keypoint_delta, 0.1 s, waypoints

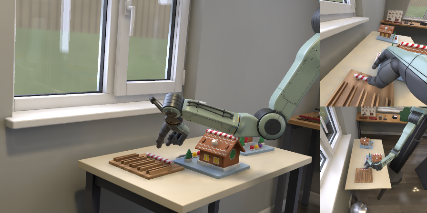R 51 414 1588, -37 86 35, 68 -1 73, 17, tips 19 31 148, 20 82 150, 8 52 89, -14 49 79. Base. Camera 501, 1 17 99, 100 -8 0

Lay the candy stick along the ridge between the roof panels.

R496522498493499492499501500t500500500i500500500m500500500r500500499 B500500499
